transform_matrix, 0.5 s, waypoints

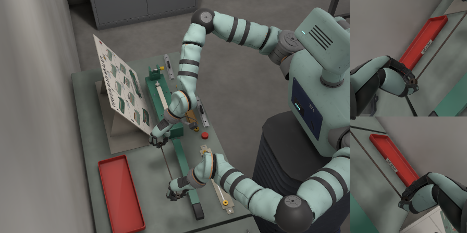R 579 -136 99, 4 0 -100, 98 18 3, 10, tips 13 27 105, 18 48 105, 4 50 105. L 577 85 99, 5 1 -100, -98 17 -4, 10, tips 13 -28 104, 18 -52 105, 3 -50 105. Base. Camera 732 689 1245, -16 -62 -76, -96 28 -3
right matrix: -0.175 0.984 0.035 0.579 0.985 0.175 -0.002 -0.136 -0.008 0.035 -0.999 0.099; gripper: 0.010; thumb: 0.013 0.027 0.105; index: 0.018 0.048 0.105; middle: 0.004 0.050 0.105
left matrix: -0.168 -0.985 0.047 0.577 -0.986 0.169 0.014 0.085 -0.022 -0.044 -0.999 0.099; gripper: 0.010; thumb: 0.013 -0.028 0.104; index: 0.018 -0.052 0.105; middle: 0.003 -0.050 0.105
base: 0.000 0.000 0.000

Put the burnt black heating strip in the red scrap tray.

right matrix: -0.189 0.972 0.137 0.714 0.982 0.191 0.002 -0.136 -0.024 0.134 -0.991 0.063; gripper: 0.000; thumb: 0.012 0.035 0.102; index: 0.017 0.042 0.104; middle: 0.004 0.046 0.103
left matrix: -0.157 -0.976 0.150 0.709 -0.987 0.161 0.013 0.085 -0.037 -0.146 -0.989 0.063; gripper: 0.000; thumb: 0.013 -0.037 0.102; index: 0.017 -0.044 0.103; middle: 0.003 -0.048 0.104
